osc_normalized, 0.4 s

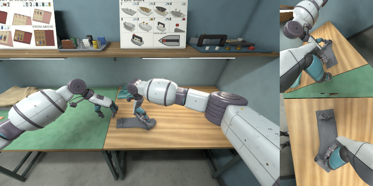R 682 -50 819, -49 -66 -57, 34 46 -82, 0, tips 22 51 152, 31 69 155, 6 64 153. L 680 207 879, 1 -3 -100, -15 99 -3, 44, tips 21 -26 153, 30 -91 155, 6 -90 155. Base. Head 0 37. Camera 224 0 1402, 80 0 -60, 0 -100 0

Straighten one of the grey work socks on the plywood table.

[0.031, 0.046, -0.015, 0.000, 0.001, 0.056, 1.00, 0.000, 0.000, 0.000, 0.000, 0.000, 0.000, 0.000, 0.000, 0.000, 0.000, 0.000, 0.000, 0.000, 0.000, 0.000, 0.25, 0.000, 0.000, 0.000, 0.000, 0.000, 0.000, 0.000, 0.000, 0.000, 0.000, 0.000, 0.000, 0.000, 0.000]
